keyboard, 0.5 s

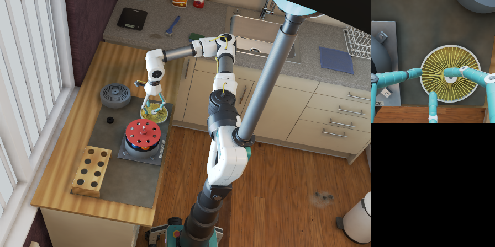R 35 1517 1320, -1 100 0, 59 0 81, 43, tips 0 -28 199, 24 14 199, -25 14 199. Base. Camera 1610, 11 77 63, 99 -14 0

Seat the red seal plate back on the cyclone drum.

> a11 r69 s87 z3
